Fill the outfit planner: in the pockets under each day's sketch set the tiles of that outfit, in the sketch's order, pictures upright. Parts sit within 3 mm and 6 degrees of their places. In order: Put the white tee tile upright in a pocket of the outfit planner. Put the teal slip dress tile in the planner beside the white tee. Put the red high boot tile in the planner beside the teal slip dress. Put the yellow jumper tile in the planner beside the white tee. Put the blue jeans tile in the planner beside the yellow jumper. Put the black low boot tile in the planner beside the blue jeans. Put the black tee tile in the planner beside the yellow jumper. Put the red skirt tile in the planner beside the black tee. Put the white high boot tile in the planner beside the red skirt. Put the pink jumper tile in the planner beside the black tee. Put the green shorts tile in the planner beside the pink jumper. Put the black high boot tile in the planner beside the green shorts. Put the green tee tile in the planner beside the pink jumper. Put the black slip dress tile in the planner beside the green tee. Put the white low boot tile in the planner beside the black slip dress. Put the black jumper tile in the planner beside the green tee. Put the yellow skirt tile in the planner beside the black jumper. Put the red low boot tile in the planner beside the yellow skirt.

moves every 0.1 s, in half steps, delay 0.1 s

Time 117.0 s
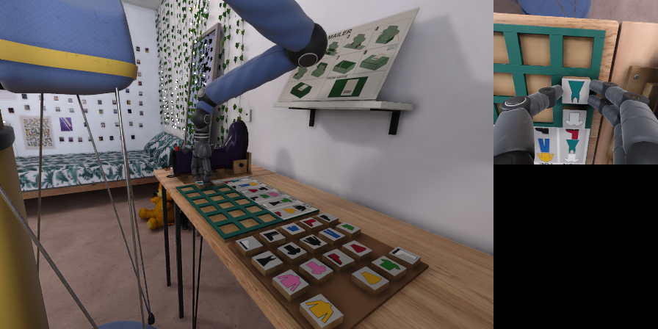C514 R455578482500600500448500585044t500466676i515533677m485533678e541452432

R498500500
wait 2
Rt500511497i500492498m500491498
Rt500499500i500499500m500499500
Rt500499500i500501500m500501500
Rt500498500i500503500m500503500
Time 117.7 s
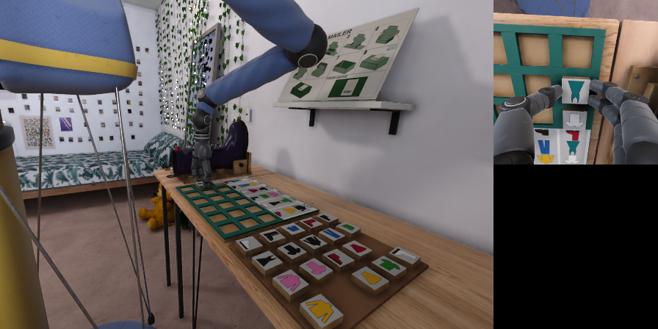C514 R455578482500600500448500586047t500464676i515533678m485533678e541452432

Ri500502500m500502500
hold
R498492500
R498482500m500501500
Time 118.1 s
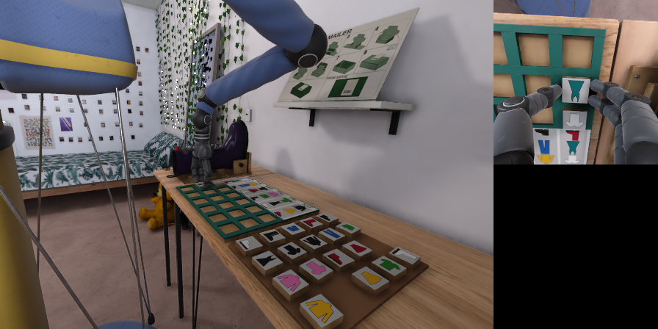C514 R455578482500600500448500586050t500463676i515535678m485535678e541452432

R506468494i500501500e514472495
R521454481t500499500
R540456464
R561470445
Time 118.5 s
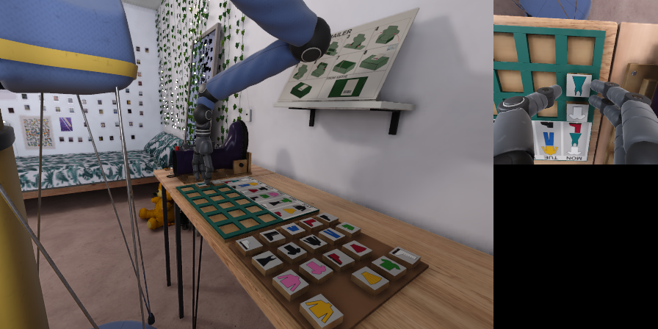C514 R458570479500600500448500586051t500463676i515536678m485536678e546445427

R575484434
R581494432e557478403
R579498434e552478403
R577498434e549478398
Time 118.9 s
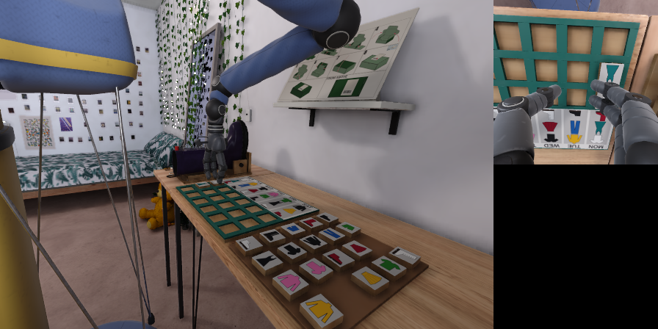C514 R475568465500600500448500586051t500462676i515536678m485536678e559440407

R577498434e545478394
R579498434
R579498432
R579498434500502500500
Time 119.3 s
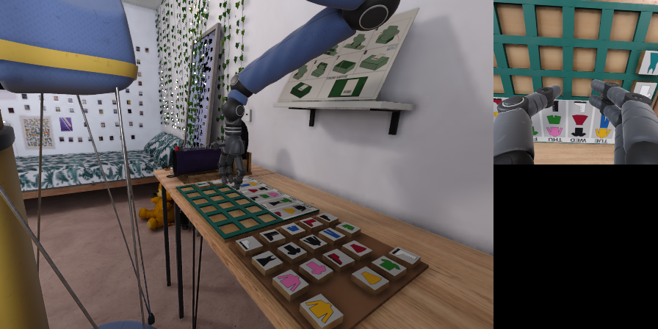C514 R493568450500600500448500586051t500462676i515536678m485536678e567436383

R579498434e523476387
R579498434e517474391
R577498434e513476389
R577498432e507480388
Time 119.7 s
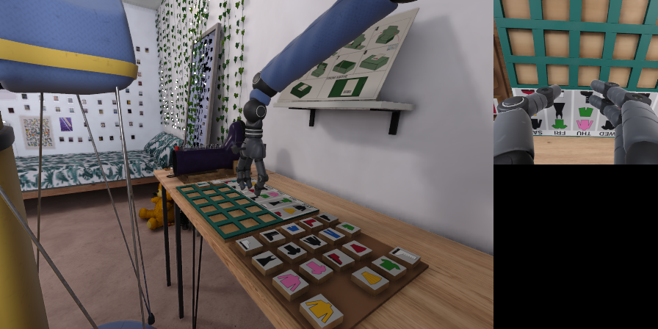C514 R510568435500600500449500586051t500462676i515536678m485536678e571431359

R579496432e501478390
R579496432500502498500e497478394
R579498434e493480398
R579498434e489482400
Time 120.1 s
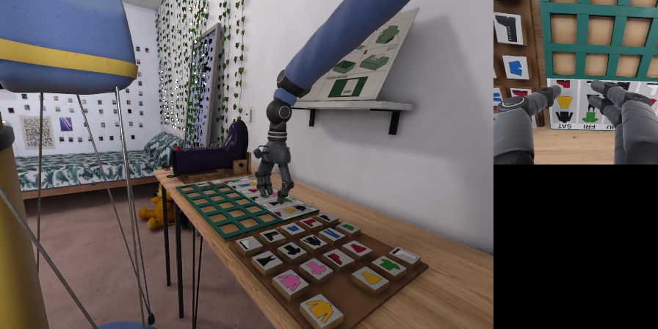C514 R528568420500600500450500586051t500462676i515536678m485536678e571426335

R575498436e486484411
R569500441e484488421
R560506449e485494437
R546512460e488498459
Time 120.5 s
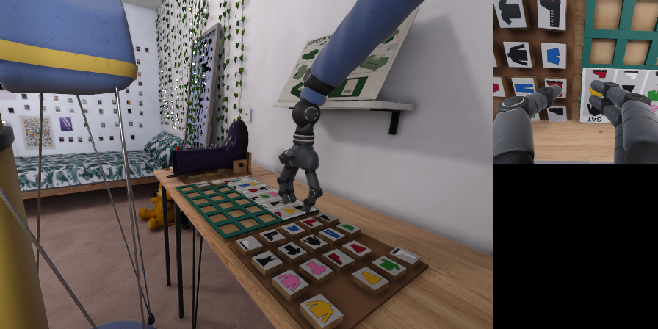C514 R544568407500600500450500586051t500462676i515536678m485536678e568423318

R529516475
R512516489
R500512498
hold
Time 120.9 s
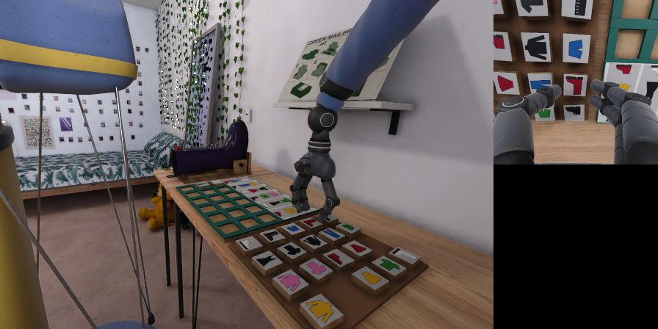C514 R550572402500600500450500586051t500462676i515536678m485536678e567423315

hold
R496498500500502500500
R498498500
hold
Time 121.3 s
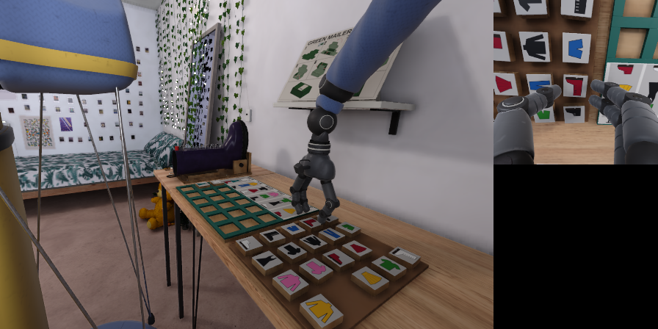C514 R550573402500600500450500587051t500462676i515536678m485536678e567424315

hold
R498504500
R498512500498498500500
R496520500
